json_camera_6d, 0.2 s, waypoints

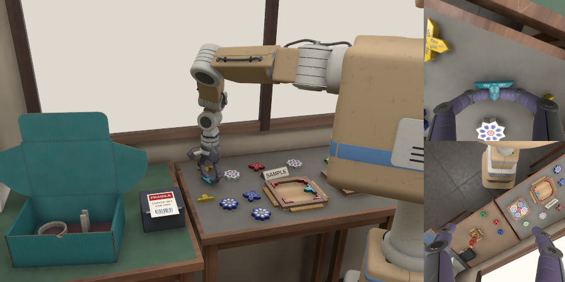R 659 -251 1058, 0 91 42, -93 -16 33, 126, tips 0 -74 146, 0 74 147. L -7 140 1401, 0 90 43, -59 -35 73, 13, tips 0 15 129, 0 -14 130. Base. Camera 732, 1 -90 -43
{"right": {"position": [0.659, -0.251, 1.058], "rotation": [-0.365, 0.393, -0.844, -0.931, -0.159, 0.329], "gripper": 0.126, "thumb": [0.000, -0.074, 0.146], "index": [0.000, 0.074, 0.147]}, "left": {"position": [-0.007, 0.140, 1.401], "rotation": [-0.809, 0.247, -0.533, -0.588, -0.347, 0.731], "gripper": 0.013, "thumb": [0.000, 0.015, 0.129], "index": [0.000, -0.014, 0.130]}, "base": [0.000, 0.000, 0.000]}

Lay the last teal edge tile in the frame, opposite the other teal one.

{"right": {"position": [0.659, -0.251, 1.058], "rotation": [-0.366, 0.395, -0.843, -0.931, -0.160, 0.329], "gripper": 0.126, "thumb": [0.000, -0.074, 0.146], "index": [0.000, 0.074, 0.147]}, "left": {"position": [-0.007, 0.127, 1.395], "rotation": [-0.807, 0.249, -0.535, -0.590, -0.348, 0.729], "gripper": 0.000, "thumb": [0.000, 0.011, 0.127], "index": [0.000, -0.007, 0.127]}, "base": [0.000, 0.000, 0.000]}
